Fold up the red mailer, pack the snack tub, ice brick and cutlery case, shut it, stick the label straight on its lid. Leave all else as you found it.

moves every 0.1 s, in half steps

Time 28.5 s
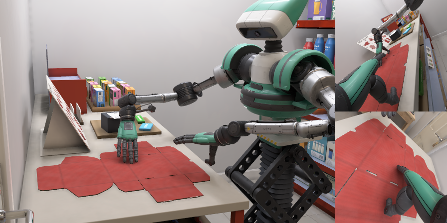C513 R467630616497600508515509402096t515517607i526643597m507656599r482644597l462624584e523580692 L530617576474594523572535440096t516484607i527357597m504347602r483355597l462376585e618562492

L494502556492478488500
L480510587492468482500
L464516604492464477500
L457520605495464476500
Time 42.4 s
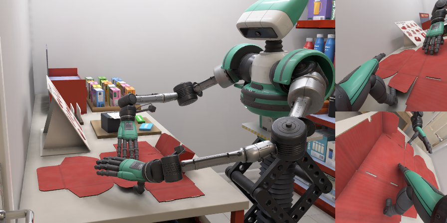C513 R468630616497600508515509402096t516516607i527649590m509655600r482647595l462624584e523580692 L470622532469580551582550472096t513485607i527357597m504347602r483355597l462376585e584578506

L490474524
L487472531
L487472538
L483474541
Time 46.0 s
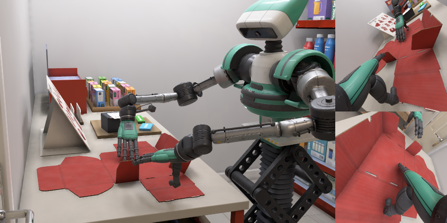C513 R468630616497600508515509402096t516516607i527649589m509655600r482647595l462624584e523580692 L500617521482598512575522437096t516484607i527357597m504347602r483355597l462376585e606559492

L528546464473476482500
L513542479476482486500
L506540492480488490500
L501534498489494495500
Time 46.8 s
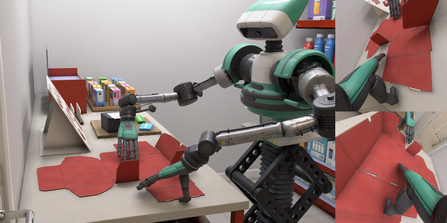C513 R468630616497600508515509402096t516516607i527649589m509655600r482647595l462624584e523580692 L505629515492599490585501447096t515484607i527357597m504347602r483355597l462376585e606558492

L497508507
L496506516
L493504523
L493504523
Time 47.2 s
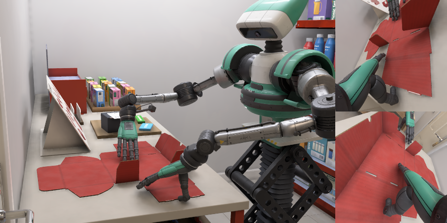C513 R468630616497600508515509402096t516516607i527649589m509655600r482647595l462624584e523580692 L504629518492599490585501447096t514484607i527357597m504347602r483355597l462376585e605558492

L494504515
hold
L494506508
hold
L497506507504502502500
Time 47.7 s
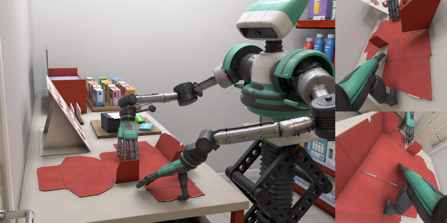C513 R468630616497600508515509402096t516516607i527649589m509655600r482647595l462624584e523580692 L504628519492599490585501447096t513486607i527357597m504347602r483355597l462376585e605558492

L498502506519502506500
L498498504536500513500
L497496501545498516500
L497496501547498517500
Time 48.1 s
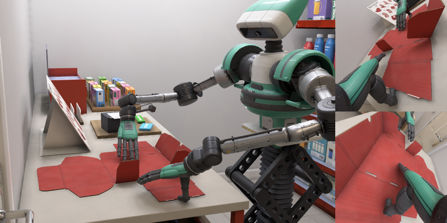C513 R468630616497600508515509402096t516516607i527649589m509655600r482647595l462624584e523580692 L504627519485598510584518448096t512486607i527357597m504347602r483355597l462376585e609559492

L497496501550500516500
L497496501550500516500
L496494500545498516500
L495490502539498516500
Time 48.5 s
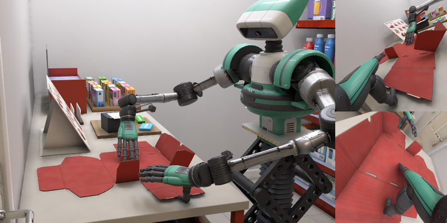C513 R468630616497600508515509402096t516516607i527649589m509655600r482647595l462624584e523580692 L504624519474587542580544459096t513485607i527357597m504347602r483355597l462376585e612565493

L496484505533500514500
L494480508528500511500e506532511
L491476516e507526509
L488472523e507514505
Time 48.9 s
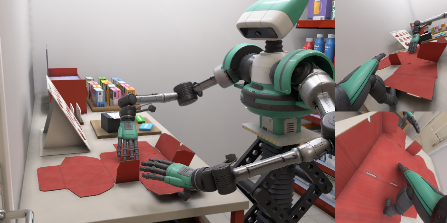C513 R468630616497600508515509402096t516515607i527649589m510655600r482647595l462624584e523580692 L504619520469578554577554466096t513486607i527357597m504347602r483355597l462376585e614570495

L485466531504500502500e506506502
L482464538e503506503
L479468545e500510504
L480470539499500502500e497508503
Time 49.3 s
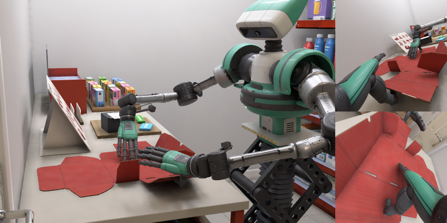C513 R468630616497600508515508402096t516516607i527649589m510655600r482647595l462624584e523580692 L501612527469578555577554466096t515485607i527357597m504347602r483355597l462376585e614571495

L485470541486514507500
L488468545471530512500
L490468550463542511500
L491468548461546506500
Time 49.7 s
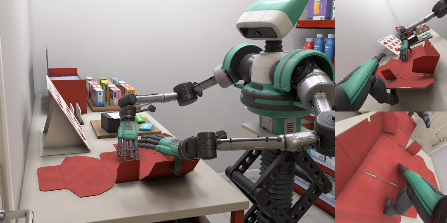C513 R468630616497600508515509402096t516516607i527649589m510655600r482647595l462624584e523580692 L500606536475586544562549440096t515485607i527357597m504347602r483355597l462376585e609571495

L492466546461546501500
L491466548463544500500
L484462556477528499500
L477462562
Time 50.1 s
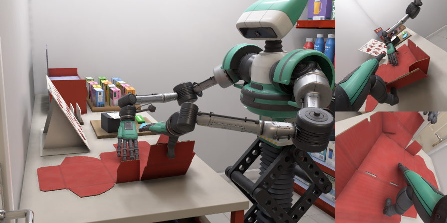C513 R468630616497600508515509402096t516516607i527649589m510655600r482647595l462624584e523580692 L498599546484594530544534417096t515485607i527357597m504347602r483355597l462376585e596568497

L475468567
L473476567e463496511
L476484557
L481492540
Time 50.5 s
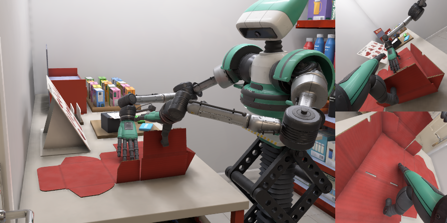C513 R468630616497600508516509402096t516516607i527649589m510655600r482647595l462624584e523580692 L494594559484594530544534417096t515485607i527357597m504347602r483355597l462376585e588568499

L489498521
L496498500
L508486471
L519470443496500498500
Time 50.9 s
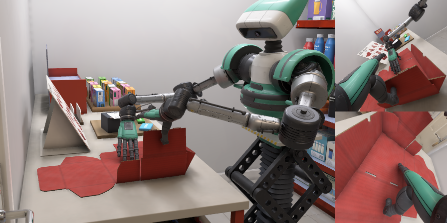C513 R468630616497600508516509402096t516516607i527649589m510655600r482647595l462624584e523580692 L494593559484594530545534417096t516485607i527357597m504347602r483355597l462376585e588568499

L520460441480500490500
L511460463465500481500
L493494523462500478500
L476532581467500480500e423486535
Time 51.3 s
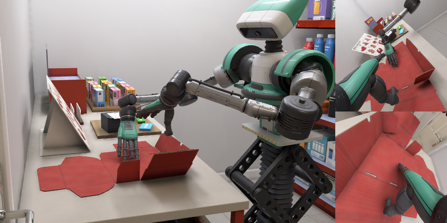C513 R468630616497600508515509402096t516516607i527649589m510655600r482647595l462624584e523580692 L497587552494599512547513413096t516485607i527357597m504347602r483355597l462376585e585561498

L469554606474500485500e418498546
L469552602480500492500e426502549
L476546585485500494500
L482536566489500495500
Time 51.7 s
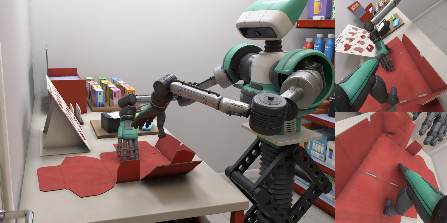C513 R468630616497600508516509402096t516516607i527649589m510655600r482647595l462624584e523580692 L492598573503600495548494412096t516484607i527357597m504347602r483355597l462376585e569561508

L489522537
L495508513498500499500
hold
hold
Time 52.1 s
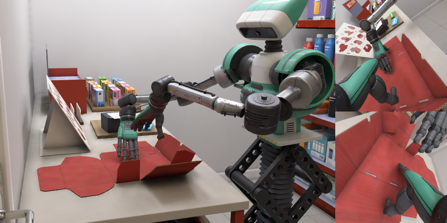C513 R468630616497600508515509402096t516516607i527649589m510655600r482647595l462624584e523580692 L491599576504600493548492412096t516484607i527357597m504347602r483355597l462376585e566561512

R507506503
R510482502512494498500e491482501
R511452515499494497500i500495506m490499502r500499501
R514432534482496497500m483505496 L500500500
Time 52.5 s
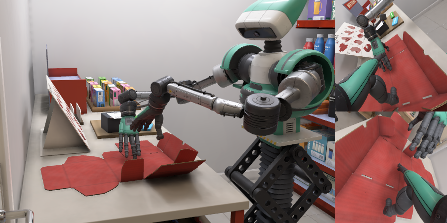C513 R469623618499600506518506402096t516516607i527646594m508649607r482646596l462624584e523578694 L490600576504600493547492412096t516484607i527357597m504347602r483355597l462376585e566562511

R520426556462498493500m483508491r500498502
R529438572448498490500i500502498m497502497 L501506503
R547466586442504489500m504501499 L500536504
R568496588444512490500m506504496 L501570507
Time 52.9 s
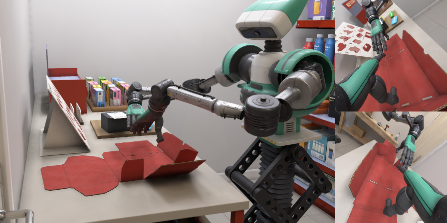C513 R477613632504595469515469406096t516516607i527644596m502653603r482645598l462624584e534578712 L490605577504600493547492412096t516484607i527357597m504347602r483355597l462376585e566563512

R584522575457516493500i500501499m503503496 L503594508
R592536555474516496500m501500500e596454591 L501600507
R592542518486514497500m501498501e568442567 L502590505
R583538482494512498500i500499500 L501572503
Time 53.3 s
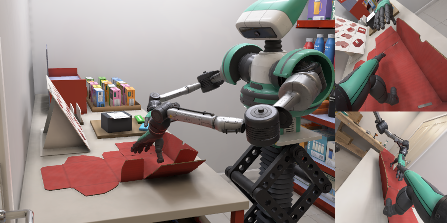C513 R495620639501588453504453412096t516516607i527645596m504653602r482645598l462624584e554571731 L491623578504600493548492412096t516484607i527357597m504347602r483355597l462376585e568571514

R561524456499508497500 L500552500
R535508445i500499501 L499536497
R516498461 L500530496494500498500
R504498484500500500500 L503536493488498493500m499502503
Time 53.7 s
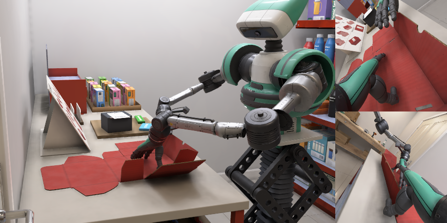C513 R503621630500588453501453412096t516516607i527644597m505653601r482645598l462624584e555570732 L491629578504600492548491413096t516484607i527357597m505344598r483355597l462376585e568573515

L503538493m498504506
L502538494492500493500m497509511r499500501
Lm496514516r499501502
Li499502502m496515516r499502503
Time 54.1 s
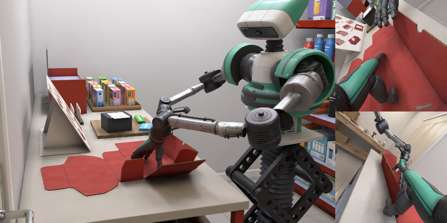C513 R503621631500588453501453412096t516516607i527643597m505653601r482645598l462624584e556571732 L491629578503600491548491413096t516483606i527356596m505343598r482355597l462376585e568573516

Lm495514515r499503503
hold
hold
R489504500
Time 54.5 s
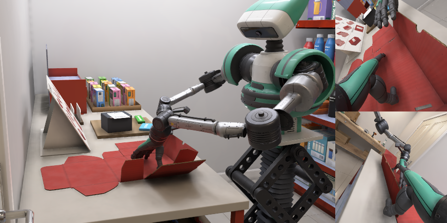C513 R503621631500588453501453412096t516516607i527643597m505653601r482645598l462624584e556571732 L491629578502600492547492412096t516484607i526357598m504344599r481356599l462376585e568573515

R487506501
R489504500
hold
hold
R494504498 L501538492
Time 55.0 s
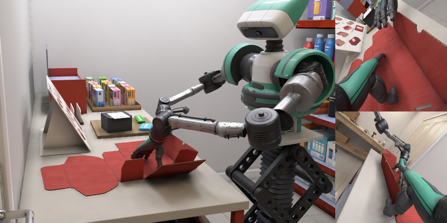C513 R502622631500588453501453412096t516516607i527643597m505653601r482645598l462624584e555571731 L491629578502600492547492412096t516484607i526357598m504344599r481356599l462376585e568573515

R501504492500502500500 L505538483491500490500e495498502
R511502485501504498500 L509538473491502490500
R520502478501504498500 L512538460489504489500
R524502473500506500500 L515538448491504490500
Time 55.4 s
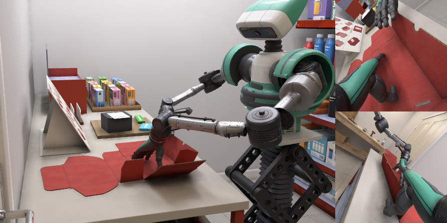C513 R505622628499588453499453412096t516516607i527643597m505653601r482645598l462624584e556571732 L491629575502600491545491411096t516480606i525357597m501343597r481356598l462376585e569572514

R525502471500506500500 L518536445491504490500i502500500m505504504r503499499
R524502473 L519536447491504490500i503500500m508504504r505499498
R518502477501504498500 L516536455493504491500i504500501m510506507r506499499
R514502482 L513536462495504491500i503502503m509514515r505501501
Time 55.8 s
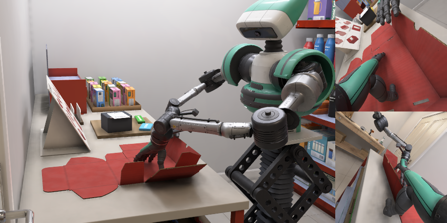C513 R510622623498588453495453412096t516516607i527643597m505653601r482645598l462624584e556570732 L493629568503599490542490410096t516477605i529354594m507341594r485353595l462376585e572572511

R507500488500502500500 L511534472494504493500i501504506m506516518r502503504
Li498506507m502516518r498506506
hold
L509536482i497497496m495506507r496501501
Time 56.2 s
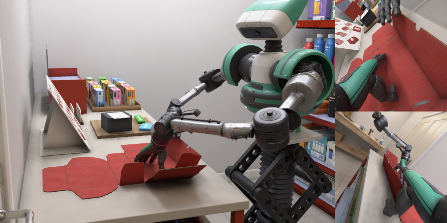C513 R511622623497588453495453412096t516516607i527643597m505653601r482645598l462624584e556570732 L494629568502600491541491409096t516478606i528357598m507343597r484356598l462376585e573572510

Li496494492m493509511r494499500
Li496494492m493514514r493500500
R498502495 Li497495492m494517518r494501501
R499502493 Li501499499r498502502
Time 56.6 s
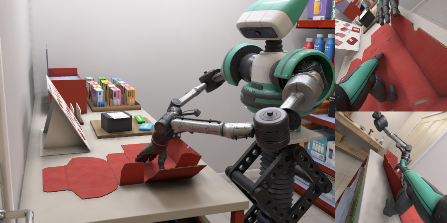C513 R512622623497588453495453412096t516516607i527643597m505653601r482645598l462624584e556570732 L494629568502600490540490409096t515477605i524351590m502342596r479355597l462376585e573572510

Li503503503m498517517r501495494
hold
hold
Li501502504m504508510r502501501
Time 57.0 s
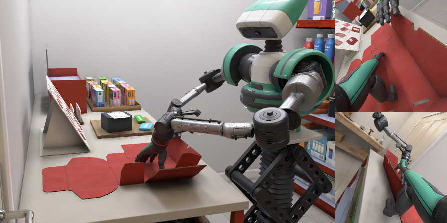C513 R512622622498588453495453412096t516516607i527643597m505653601r482645598l462624584e556570732 L494629568502600490540490409096t515478605i527354593m503342596r480352593l462376585e573572510

R494500498 L505536483m505511513
R485498505503498499500 L502534490i500502503m506511514
R478496512503496499500 L501534498i499503503m505514516r501496494
R472492510500494500500 Li498501500m503516518r500494492
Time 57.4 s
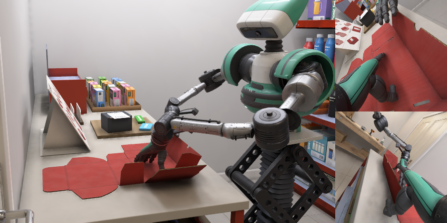C513 R509621624499589454497454411096t516516607i527643597m505653601r482645598l462624584e556570732 L494629568502600491541491409096t516479606i528356597m506343598r483353596l462376585e573572511

R468488504500494500500 L504534495i497501500m501514516
R461482495500492500500 Li499500500m497503504r500501501
R455478488501488498500 Lm495500500r500504505
R453476477501486498500 Lm494498497
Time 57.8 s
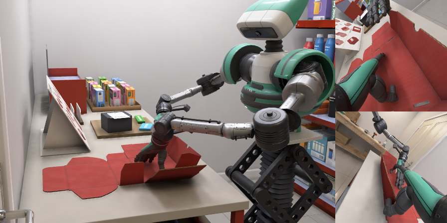C513 R503618623501588453502453412096t516515607i527643597m505653601r482645598l462624584e553574729 L494629568502600491541491409096t515480606i526356596m505342597r483354597l462376585e573572511

R453474468500486500500e457530458 Li501501501m494498496r499498498
R459476457500486500500 Li502501502m495498497r499494492
R469480448500484500500 Li503502503m497499498r499494492
R481486440502480501500
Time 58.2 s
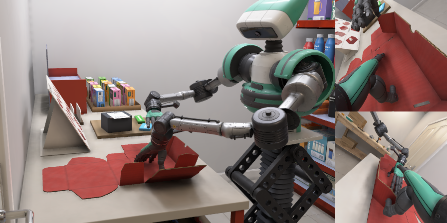C513 R496612614507588454514453413096t516515607i527643597m505653601r482645598l462624584e543581719 L494629568503599489541489409096t515480606i526355595m501340593r482350590l462376585e572572511

R493490439502474501500 Li501503502m505506508r501504505
R506496438500472500500 Li501502502m508507509
R518502440501470498500 Li502504503m510506508r500502503
R528508447501472498500 Li501504504m510504505r499496494
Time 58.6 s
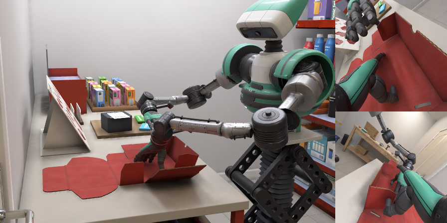C513 R499612602517589457531454417096t516515607i527643597m505653601r482645598l462624584e534586705 L493629568503600490542490410096t516481606i528357596m505342596r483354596l462376585e572572511

R533510455500474500500 Lm510502502r498495492
R538514466500476500500 Li499503504m508501501r498495492
R537514474500478500500
R535516482500480500500
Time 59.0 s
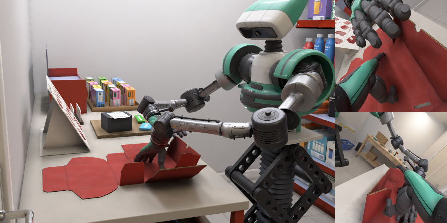C513 R507614596523589460545454424096t516515607i527643597m505653601r482645598l462624584e532588697 L493629568503599490542490410096t516481606i528356596m509341594r481351592l462376585e572572511

R531514489500484500500 Li499500501m495505506r501502503
R522512494501488498500 Li498501502m491506507
R514508497501492498500 Li497502503m488505507r501502503
R505506498 Li498503503m488503504r501502502
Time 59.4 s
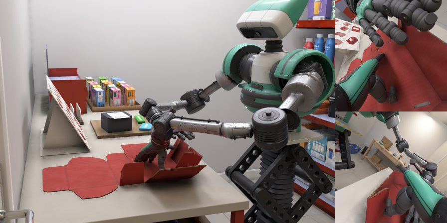C513 R512616595527589462551454427096t516515607i527643597m505653601r482645598l462624584e532590695 L494629568503599490541490409096t515481606i525356596m503341595r482353595l462376585e572572511

R494502498 Li500504503m489502502
R470492499498512499500e497490507 Li503502502m493503503
R444482505498524499500
R424478521500534500500
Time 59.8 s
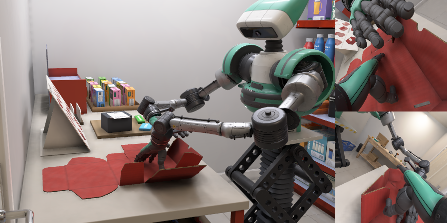C513 R505613596522588459543453423096t516515607i527643597m505653601r482645598l462624584e531588697 L494629568503599490541489409096t515481606i525356596m497341594r482353595l462376585e572572511

R418478538501538498500
R419482560501540498500
R419492571502540501500
R406512561510536502500
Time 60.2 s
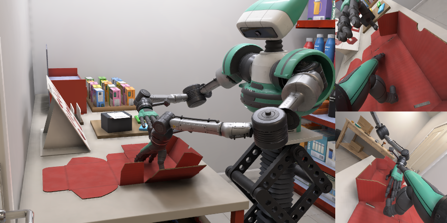C513 R489610608510589456519455413096t516515607i527643597m505653601r482645598l462624584e534584706 L494629568503599490541489409096t515481606i525356596m497341594r483353595l462376585e572572511

R388530541516534502500e485482500
R378538523524540504500
R382542514531546504500
R394540506534550506500
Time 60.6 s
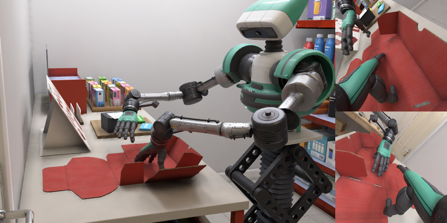C513 R465618615498596472493472404096t516515607i527643597m505653601r482645598l462624584e530581704 L494629568503599490541489409096t515481606i526356596m497341594r483353595l462376585e572572511

R406538503536552506500
R419534502534548507500
R433534501532542507500
R451538497527530507500
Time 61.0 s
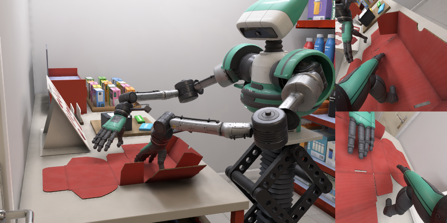C513 R449625617489599497463493407096t516515607i527643597m505653601r482645598l462624584e524577697 L494629568503599490541489409096t515481606i526356596m497341594r483353595l462376585e572572511

R468540493521518507500
R484536491513508505500
R494528493
R497518497
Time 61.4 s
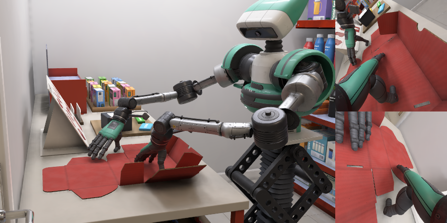C513 R447630616486599505458499409096t515516607i527643597m505653601r482645598l462624584e522578693 L494629568503599490541489409096t515481606i526355596m497341594r483353595l462376585e572572511

hold
hold
R500510489
R504506480
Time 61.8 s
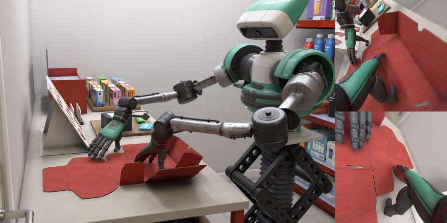C513 R447630616486599506458499409096t515516607i527643597m505653601r482645598l462624584e522578693 L494629568503599490541489409096t515481606i526355596m497341594r483353595l462376585e572572511

R507506473
R506506474
R503506482
hold
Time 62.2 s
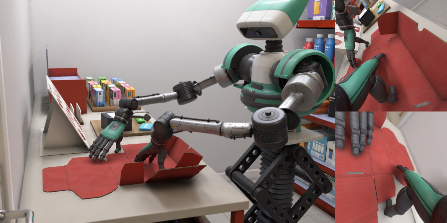C513 R448630612486599506458499409096t514515607i527643597m505653601r482645598l462624584e522578691 L494629568503599490541489409096t515481606i526355596m497341594r483353595l462376585e572572511

hold
hold
R499506491
R501506487
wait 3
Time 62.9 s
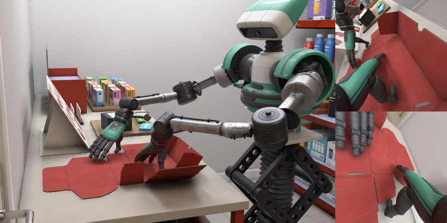C513 R449630612486599506458499409096t513514607i527643597m505653601r482645598l462624584e522579691 L494629568503599490541489409096t515481606i526356596m497341594r483353595l462376585e572572511

R499502491481500492500
R499498493462500487500
R497496497453500483500
R498494495450498484500
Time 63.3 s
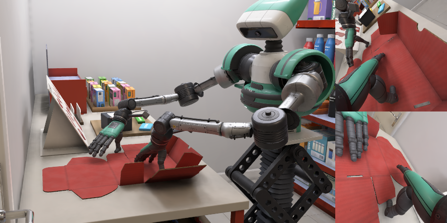C513 R449629612491599489458487410096t512514607i527643597m505653601r482645598l462624584e524581694 L494629568503599490541489409096t515481606i526356596m497341594r483353595l462376585e572572511

R497496497449500483500
R497496497449500483500
R497494497455500484500
R498490495462500487500e511520489
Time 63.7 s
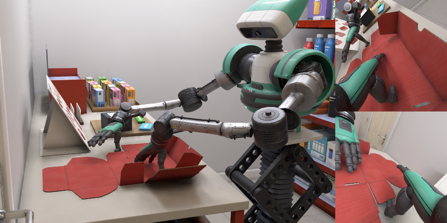C513 R449626612503588453455459421096t513515607i527643597m505653601r482645598l462624584e529587693 L494629568503599490541489409096t515481606i526356596m497341594r483353595l462376585e572572511

R499486491470500490500
R500484489475500492500
R501480483483500493500
R504478476
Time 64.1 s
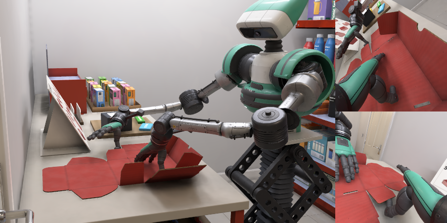C513 R449622611507579439452449429096t513515607i527643597m505653601r482645598l462624584e530589692 L494629568503599490541489409096t515481606i526356596m497341594r483353595l462376585e572572511

R507474468
R509474463
R508474460
R509476463501498503500
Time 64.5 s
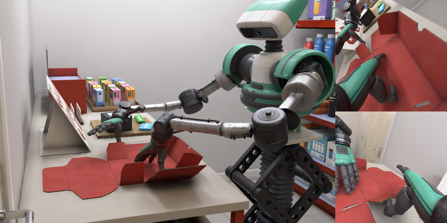C513 R451616605508578438452449429096t515515607i527643597m505653601r482645598l462624584e529588692 L494629568503599490541489409096t515481606i526356596m497341594r483353595l462376585e572572511

R512482460511494515500
R516486457523488529500
R520494452532478539500
R521502450533472540500e477474488
